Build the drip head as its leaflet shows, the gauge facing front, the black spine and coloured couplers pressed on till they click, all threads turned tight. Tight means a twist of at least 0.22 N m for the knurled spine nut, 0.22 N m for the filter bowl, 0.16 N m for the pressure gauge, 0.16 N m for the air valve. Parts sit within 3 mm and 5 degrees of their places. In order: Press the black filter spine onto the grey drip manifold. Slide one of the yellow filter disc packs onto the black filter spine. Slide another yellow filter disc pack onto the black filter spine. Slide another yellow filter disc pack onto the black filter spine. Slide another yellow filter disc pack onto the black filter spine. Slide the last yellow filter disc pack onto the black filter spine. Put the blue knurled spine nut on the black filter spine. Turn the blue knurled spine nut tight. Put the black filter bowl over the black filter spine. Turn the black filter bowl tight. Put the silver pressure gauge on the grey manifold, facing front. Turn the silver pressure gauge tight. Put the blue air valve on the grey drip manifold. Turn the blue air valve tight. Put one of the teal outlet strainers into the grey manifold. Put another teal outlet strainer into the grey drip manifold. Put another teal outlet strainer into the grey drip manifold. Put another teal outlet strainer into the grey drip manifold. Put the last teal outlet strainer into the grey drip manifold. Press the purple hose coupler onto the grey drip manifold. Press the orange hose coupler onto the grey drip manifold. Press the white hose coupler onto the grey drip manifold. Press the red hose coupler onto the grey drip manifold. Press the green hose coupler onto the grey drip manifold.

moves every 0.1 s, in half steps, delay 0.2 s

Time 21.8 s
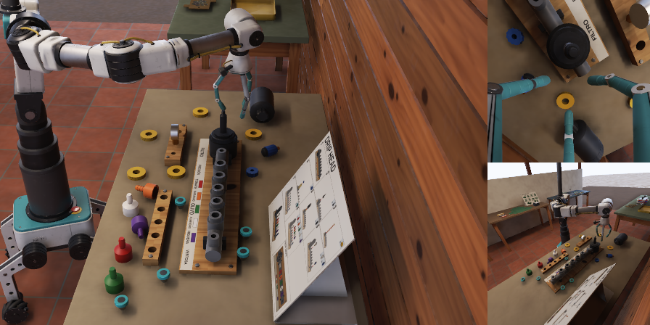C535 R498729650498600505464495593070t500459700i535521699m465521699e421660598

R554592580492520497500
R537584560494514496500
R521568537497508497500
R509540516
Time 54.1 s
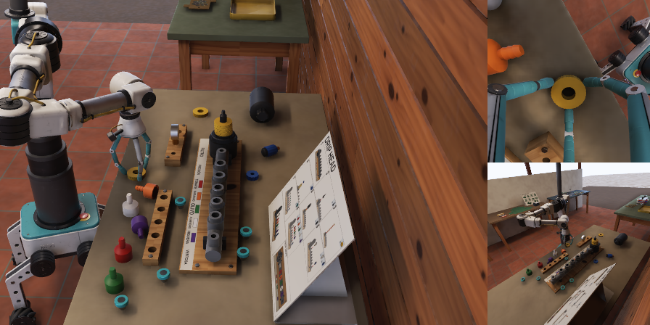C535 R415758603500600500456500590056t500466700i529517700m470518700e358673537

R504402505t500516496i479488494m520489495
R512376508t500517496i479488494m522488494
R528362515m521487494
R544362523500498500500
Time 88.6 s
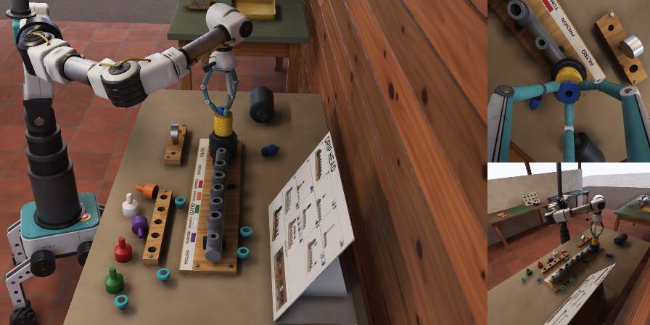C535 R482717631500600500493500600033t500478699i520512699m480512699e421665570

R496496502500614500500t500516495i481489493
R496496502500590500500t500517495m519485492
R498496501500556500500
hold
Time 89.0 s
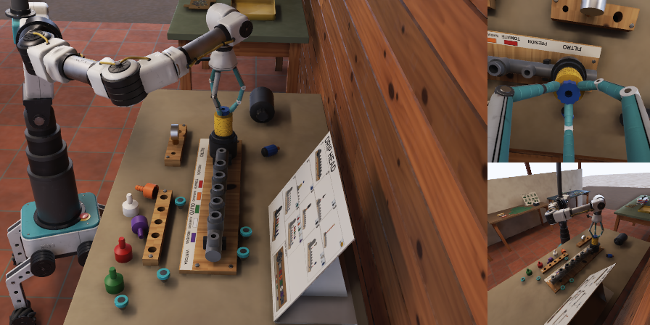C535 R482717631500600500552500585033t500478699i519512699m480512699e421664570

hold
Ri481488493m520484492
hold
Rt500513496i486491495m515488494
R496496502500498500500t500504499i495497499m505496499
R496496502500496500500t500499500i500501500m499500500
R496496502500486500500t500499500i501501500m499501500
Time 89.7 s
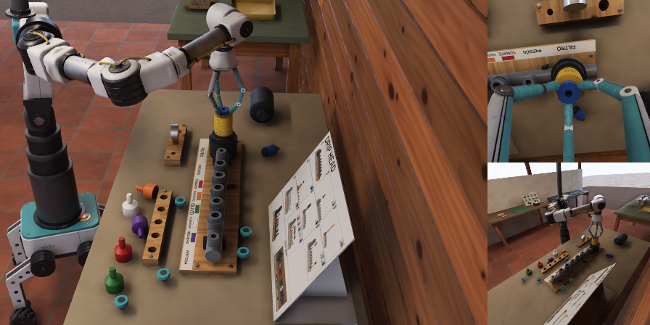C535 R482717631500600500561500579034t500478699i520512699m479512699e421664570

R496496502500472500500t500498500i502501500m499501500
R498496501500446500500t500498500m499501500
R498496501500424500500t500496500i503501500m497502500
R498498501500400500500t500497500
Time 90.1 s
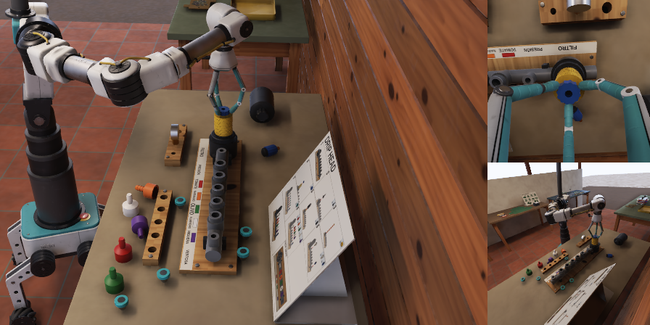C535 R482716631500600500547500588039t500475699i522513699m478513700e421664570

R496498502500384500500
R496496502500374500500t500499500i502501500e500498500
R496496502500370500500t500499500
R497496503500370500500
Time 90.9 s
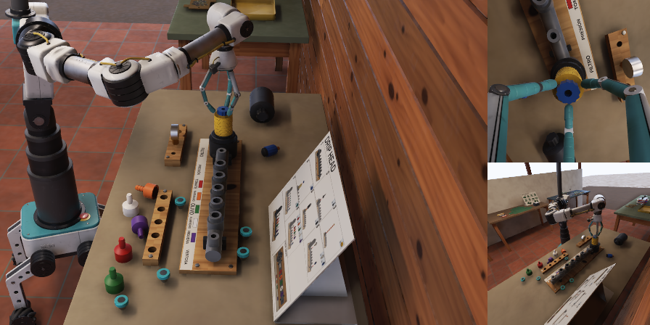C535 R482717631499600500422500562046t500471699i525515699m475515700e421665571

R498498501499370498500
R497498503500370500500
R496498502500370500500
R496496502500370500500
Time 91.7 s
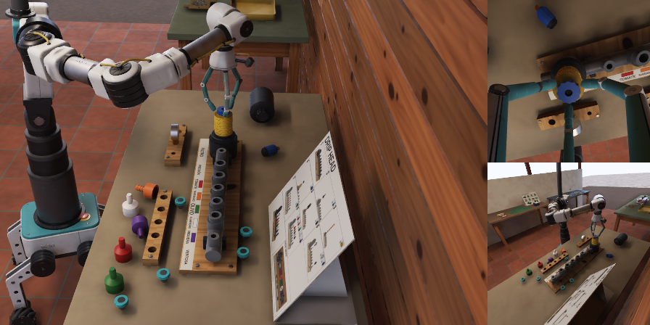C535 R482717631500600500450499413046t500471699i525515699m475515700e421665571

R498496501500370500500
R496496502500370500500
R497498503500370500500e500500500
R496498502500370500500
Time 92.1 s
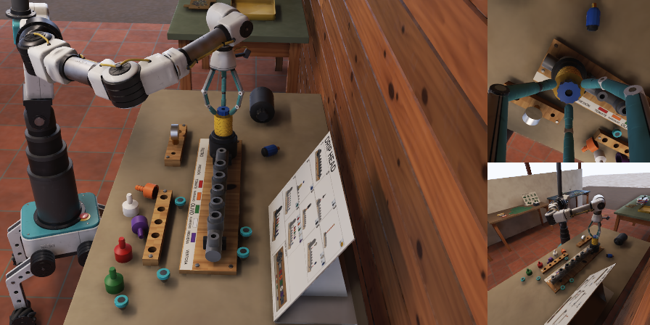C535 R482716631500600500529500404046t500471699i525515699m475515700e421665571

R496496502500370500500
R496498502500370500500
R498498501500374500500
R498496501500390500500
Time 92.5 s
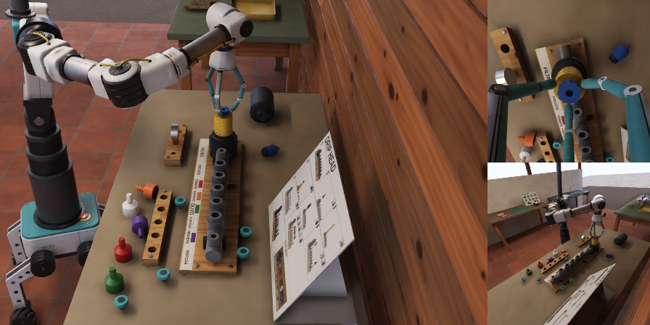C535 R482716631500600500589500455046t500471699i525515699m475515700e421665571

R498496501500414500500
R497498503500446500500e497496497
hold
R496496502
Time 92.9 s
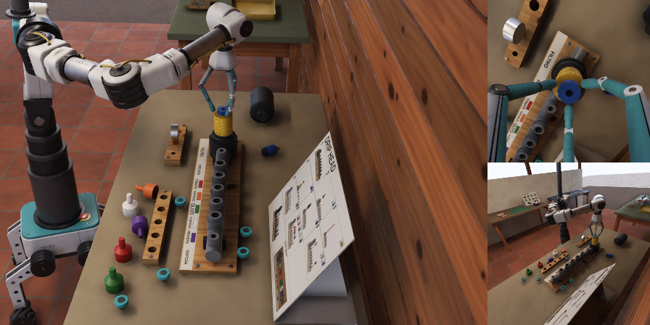C535 R482716631500600500600500507046t500471699i525515699m475515700e421665571

hold
hold
R498498501500502500500t500502500i498499500m503498500
R498498501500504500500t500504500i496497500m505497500
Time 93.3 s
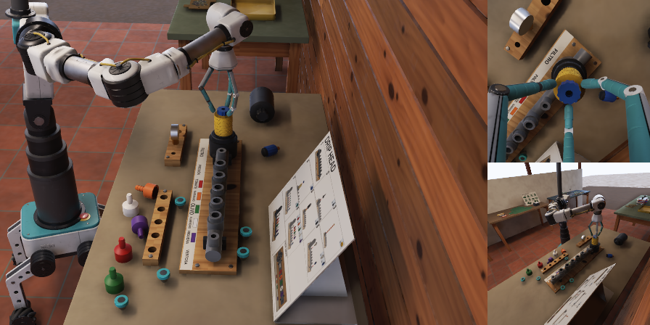C535 R482716631500600500599500513046t500471699i525515699m475515700e421665571

R496498502500508500500
R496496502500514500500t500504500i496498500m504498500
R496496502500530500500t500504500i497498500m500500499
R496496502500552500500t500502500i496498499m505496498
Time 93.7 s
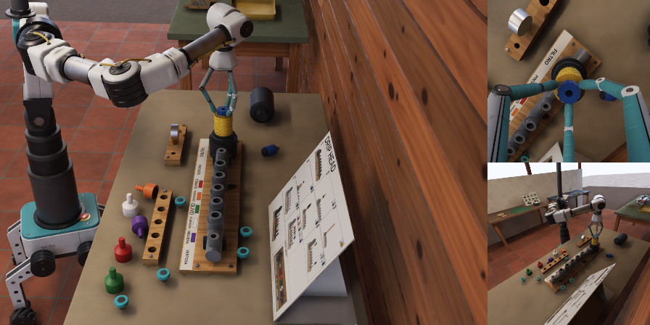C535 R482716631500600500600500507037t500476699i522512699m478513700e421665571

R496498502499584498500t500509497i487492495m515490495
R498498501499610498500t500515495i478489492m523486492
R497498503500626500500
R497496503500632500500i478490493m520488493
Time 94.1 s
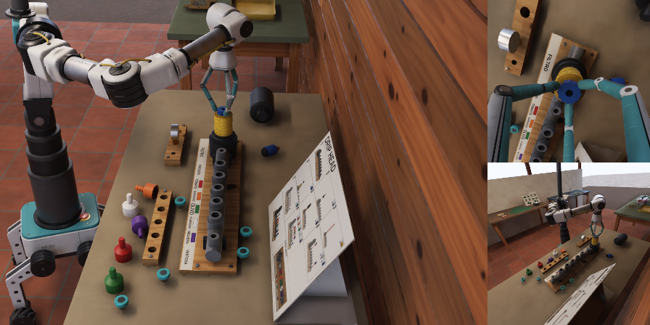C535 R482717631500600500593500464033t500478698i521510699m481512699e421665570

R499496503500634500500e500500500
R498496501500634500500
R498496501500634500500m520489493
R498496501500634500500
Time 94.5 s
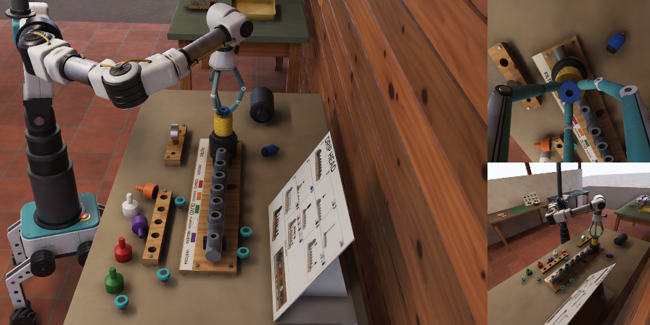C535 R482717631500600500527500404033t500478698i521510699m481511699e421665571

R496496502499634498500e500496500
R496496502499634498500
R496496502500634500500
R498496501500634500500
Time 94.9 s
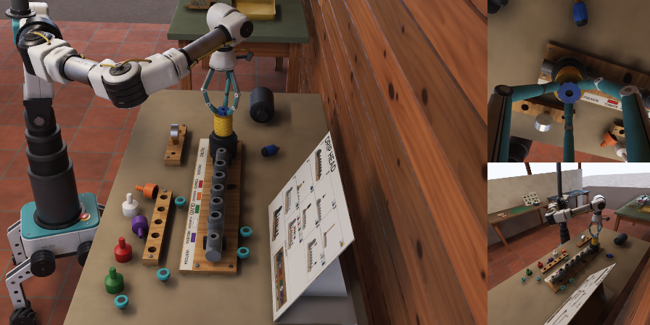C535 R482717632500600500447500415033t500478698i521510699m481511699e421665570

R498496501500634500500
R496496500500634500500e500494500
R496496500500636500500
R496496500500636500500i478491492m521490493
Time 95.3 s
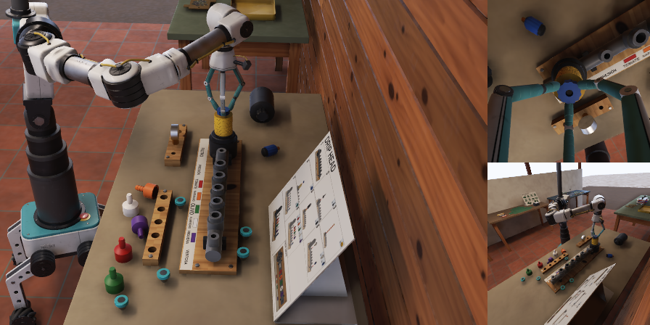C535 R483717632500600500404500473033t500478698i521510699m481511699e421665570

R496496502500634500500t500517495i475489491m524489492
R496496502500634500500t500519493i472488489m527487489
R494496502498634501500t500522493i469486488m530485488
R494496502498634501500t500521493
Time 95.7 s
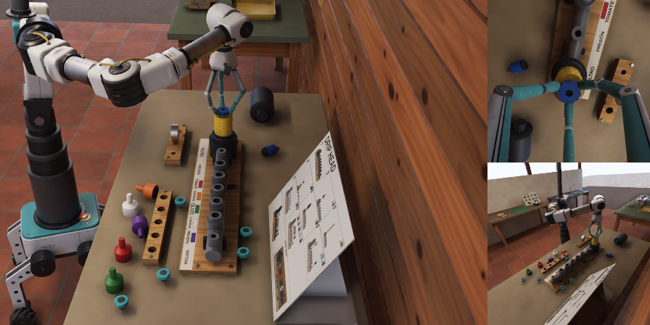C535 R483717631500600500415500553032t500478698i520510699m481511699e420665570

R494496502500634500500i469485487e500496500
R494496502500634500500
R494496502500634500500
R495496504500630500500
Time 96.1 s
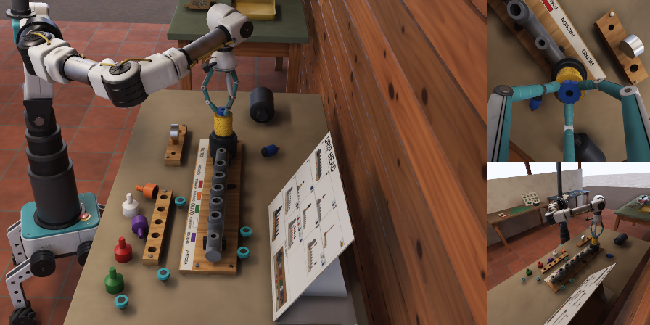C535 R483717631500600500494500600032t500479698i520511699m481511699e420664570

R495496504500614500500
R495496504500590500500
R495496504500554500500
R497496503500526500500
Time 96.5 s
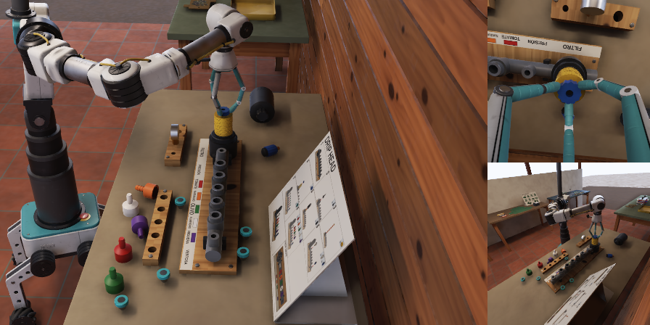C535 R483717631500600500557500582032t500479698i520511699m481511699e420664570

hold
hold
Rt500518494i472486489m528487490
Rt500514496i477489492m522490493
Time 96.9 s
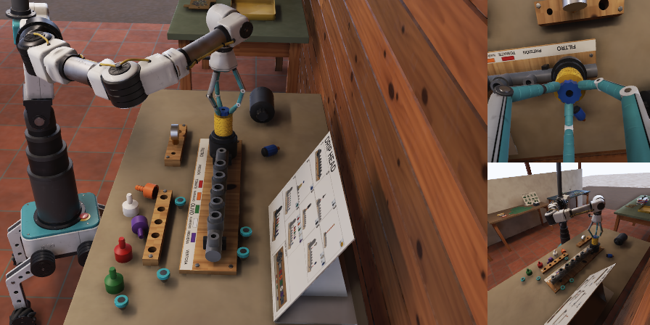C535 R483717631500600500562500578032t500478698i520511699m481512699e420665570

R495496504500498500500t500505499i492496498m508496498
R495496504500494500500t500499500i501500500m499500500
R497496503500482500500t500499500i501501500m499501500
R497496503500468500500t500499500i502501500m499501500
R497496503500444500500t500499500i502501500m499502500e501494502
R496496502500418500500t500498500i503501500
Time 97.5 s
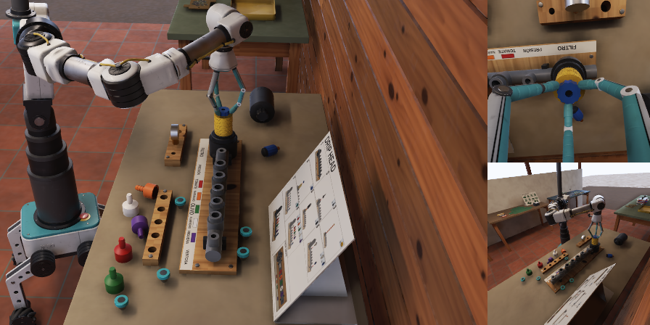C535 R482717631500600500554500584037t500476698i522512699m477512699e421665570

R496496502500392500500t500497500i502501500
R497500499500374500500
R498500501500366500500t500499500i501501500m498501500
R498498501499362498500t500499501
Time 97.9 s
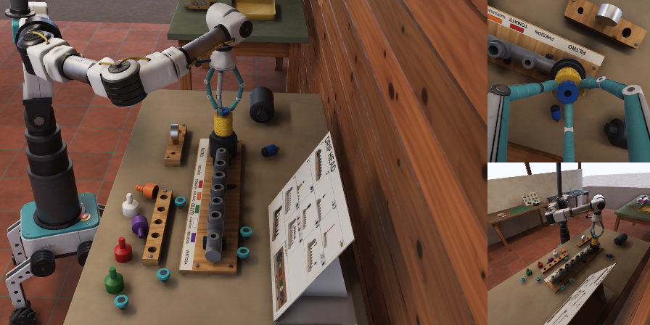C535 R482717632500600500496500600042t500473698i524513699m477514699e421664570

R497496503499360498500t500499501i501501500m498501500
R496496502499360498500t500498501i501501500e499502498
R496498502500360500500
R496496502500360500500
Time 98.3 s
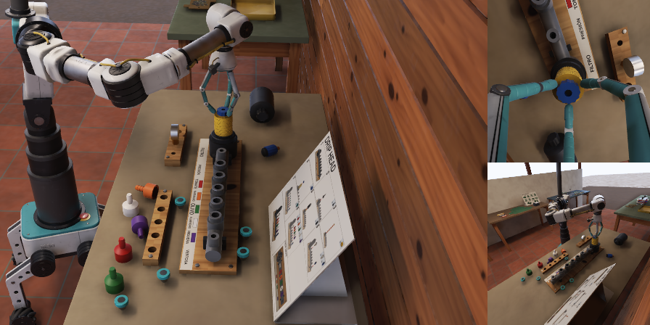C535 R482717632500600500415500553046t500471700i525514699m475515700e421665571

R496496502500360500500e500500500
R496496502500360500500
R498498501500362500500
R498498501500362500500
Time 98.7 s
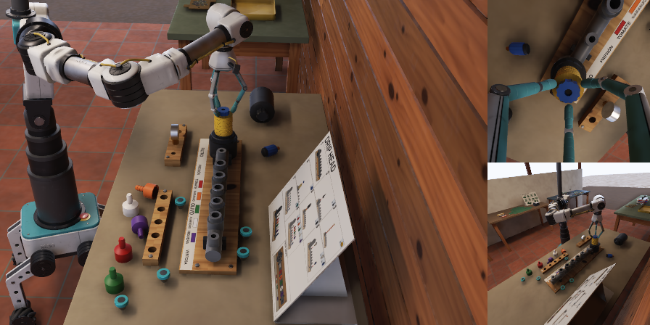C535 R482717632500600500405500469046t500471700i526514699m475515700e421665571

R498498501500360500500
R496496502502360499500e496500495
R496496502502360499500
R496496502500360500500
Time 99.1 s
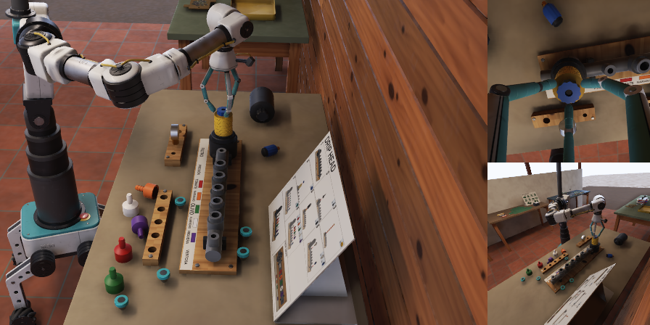C535 R482717632500600500462500407046t500471700i526514699m475515700e421665571

R496498502499360498500
R499498503500360500500
R498498501500362500500e500500500
R498496501500362500500
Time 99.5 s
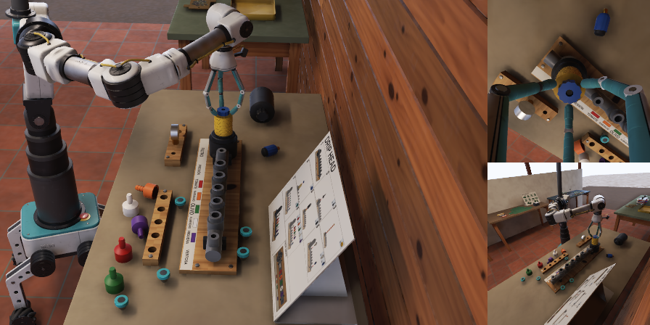C535 R482717631500600500547500412046t500471700i526514699m475515700e421665571

R496496502500360500500
R496496502500364500500
R496498502500382500500
R496498502500406500500
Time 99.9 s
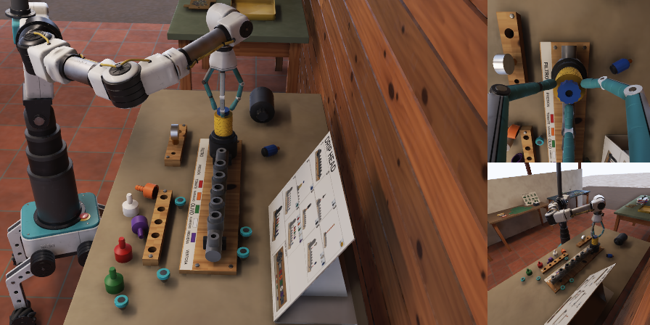C535 R482717631500600500595500467046t500471700i526514699m475515700e421665571

R496498502500442500500
hold
hold
hold
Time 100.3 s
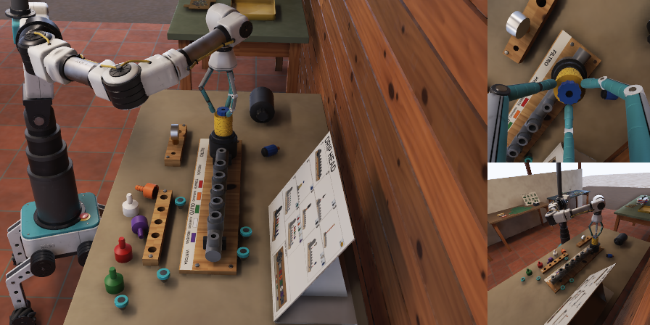C535 R482717631500600500599500510046t500471700i526514699m475515700e421666571

hold
Rt500505500i496498500m504497500
R498496501500504500500
R498496501500508500500t500505500i496498500m504497500
R498496501500514500500t500504500i496498500m504498500
R497498503500530500500t500506498i494496498m508496498e500496500
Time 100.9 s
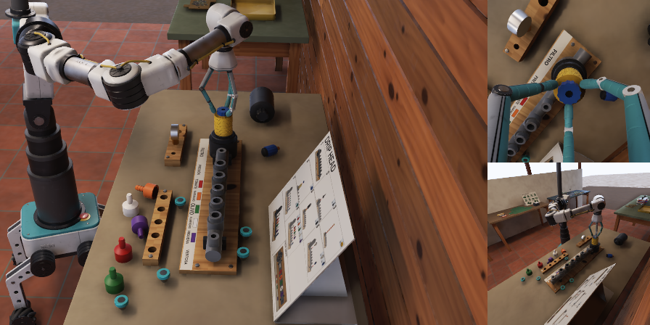C535 R482717631500600500600500509038t500475700i522513699m478513700e421666571

R497498503500550500500t500512496i486492496m515491495
R497498503500582500500t500515495i482491494m518489493
R497496503500610500500i482491494m518488493
R499496503500626500500t500515495i481490493m520488492
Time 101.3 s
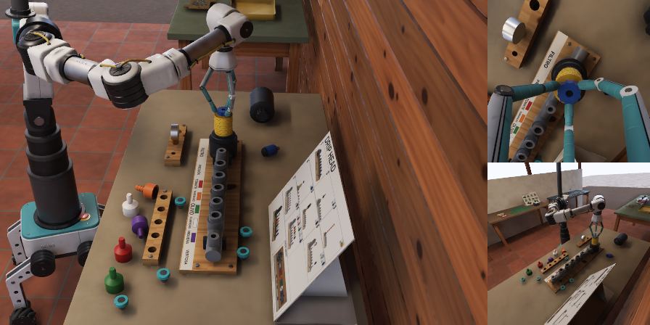C535 R482717631500600500598500479033t500478699i520511699m480512699e421665571

R498496501499632498500i481489493
R498496501499634498500t500515495e497494497
R496496502500634500500t500516495i480489492m521488492
R496496502500634500500i480490493m520488493
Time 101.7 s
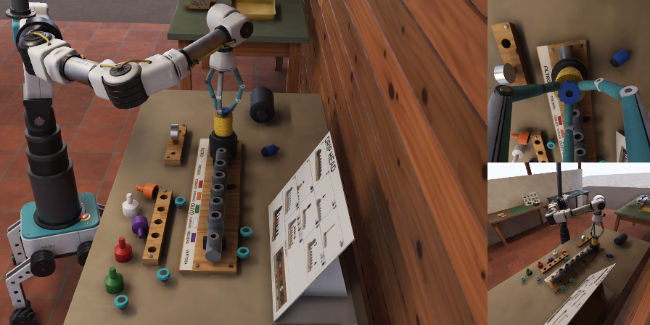C535 R482717631500600500553500415033t500478698i520511699m480511699e421665571

R498496501500632500500
R498496501500632500500t500515496
R496496502500634500500i480489493
R496496502500634500500
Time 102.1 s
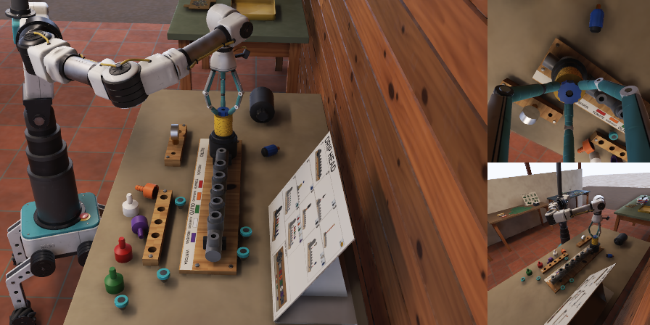C535 R483717632500600500474500403033t500478698i520511699m480511699e421665571

R496496502500634500500e500496500
R496496502500634500500
R496496500500634500500
R496496500500632500500
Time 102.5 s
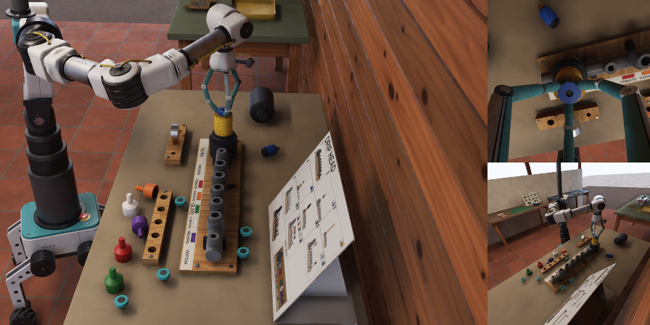C535 R483717632500600500416500446033t500478699i520511699m481511699e421665570

R496496502500632500500t500517495i478490492m520487492
R496496502498634501500t500520494i475488491m524486491
R494496502500634500500t500522493i472486489m527484489e500496500
R494496502500634500500t500523492i471485488m528484488
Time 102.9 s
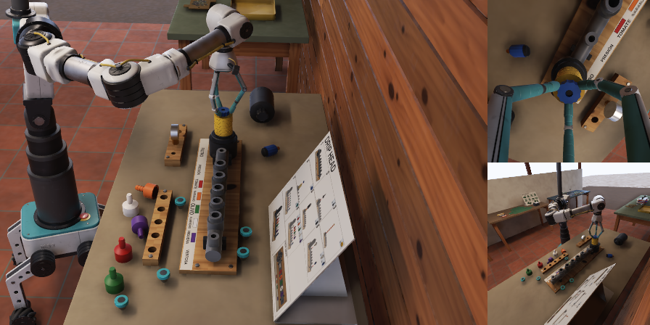C535 R483717631500600500403500525033t500477699i520511699m480511699e421665570

R494494502500632500500
R494496502500632500500
R494496502500634500500
R494494502500634500500
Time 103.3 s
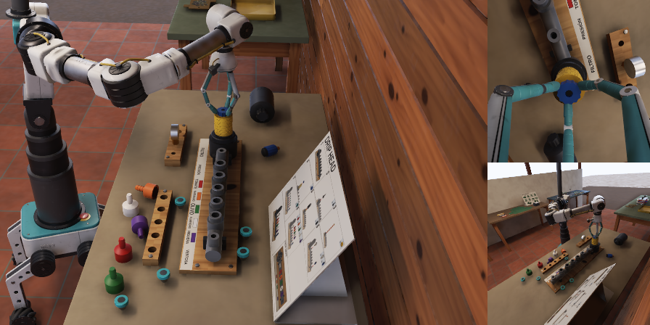C535 R483717631500600500463500593032t500478698i519511698m480510699e421665570

R495494504500630500500e501494502
R495494504500612500500i472483488m530484488
R495494504500590500500
R495496504500554500500
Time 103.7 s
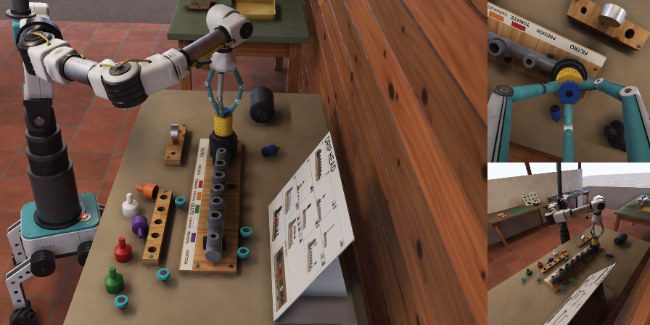C535 R482717631500600500533500595032t500478698i519511698m480510699e420664570

R497494503500526500500
hold
hold
hold
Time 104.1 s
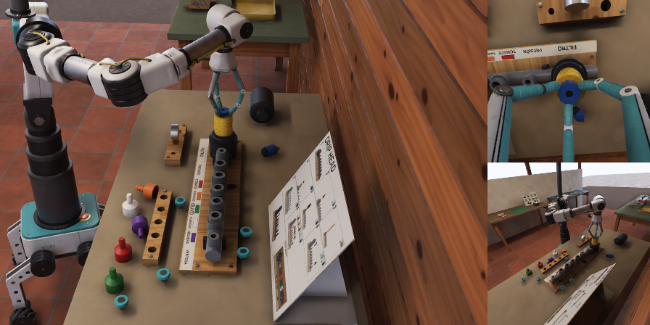C535 R482718631500600500561500579032t500478698i520511698m481511699e420664570

R495494504500498500500t500511497i485492495m515492495
R495494504500494500500t500501500i500500501m500500501
R495494504500484500500t500499500i501500500m499500500
R497496503500468500500t500499500i502501500m499501500
R497498503500442500500t500499499i502501499m500501499
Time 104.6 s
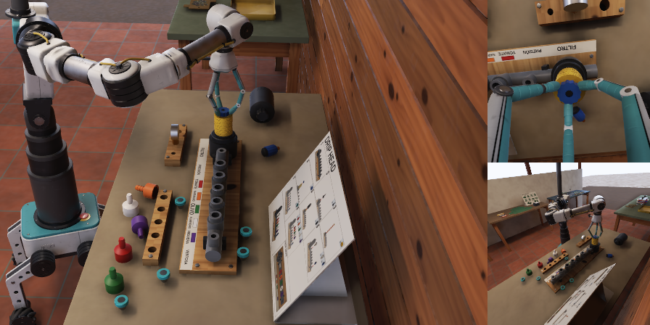C535 R482717631500600500560500580035t500477699i520512699m479511700e420664570

R498498501500418500500t500498500i503501500m500502500
R498498501500394500500t500497500i502501500m500502499
R498496501500376500500t500498500
R496496502500366500500t500498500i502501500m498502500
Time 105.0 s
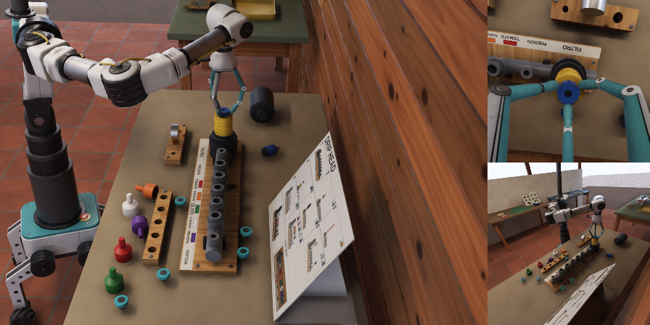C535 R482717632500600500525500597040t500474698i523513699m477513699e421665571

R496498502500364500500t500498501i502502501e496498495
R496498502500362500500
R498496501500362500500
R498496501500362500500m499500500
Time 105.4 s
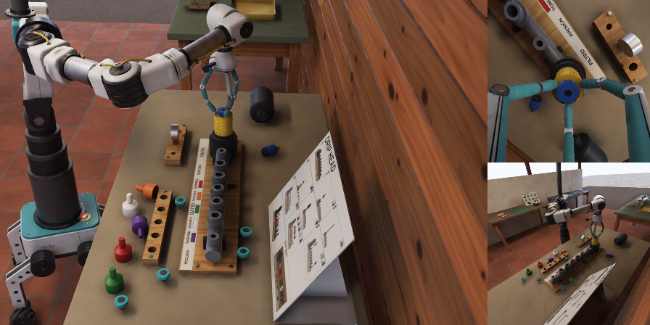C535 R482717632499600500446500584045t500471699i525514699m475514699e421664571

R496498502502362499500
R496498502502362499500
R496498502500362500500e497498497
R498496501499362498500
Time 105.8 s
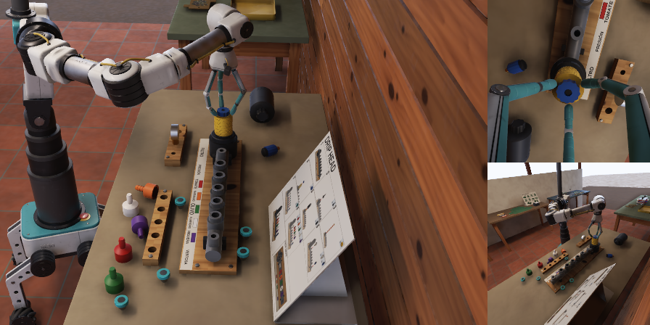C535 R482717632499600500400499503046t500471699i525515700m474514699e421665570

R497496503499362498500
R496496502500362500500
R498498501500362500500
R498498501500362500500
